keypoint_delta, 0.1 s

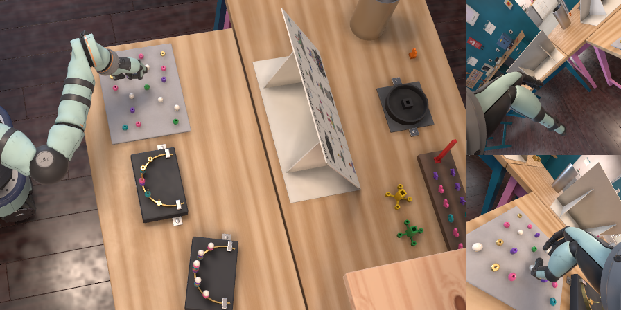R -98 1809 946, 0 100 0, 99 0 17, 11, tips 14 23 90, 14 56 91, 5 37 62. L -310 1559 1346, 0 100 0, -94 0 -35, 81, tips 13 10 103, 18 -89 104, 3 -90 105. Base. Camera 1874, 9 92 38, 100 -9 0

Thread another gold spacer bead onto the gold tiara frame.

R492518543500499498499499500t500500500i500500500m500500499 L500500500499500500499500500 B500500500
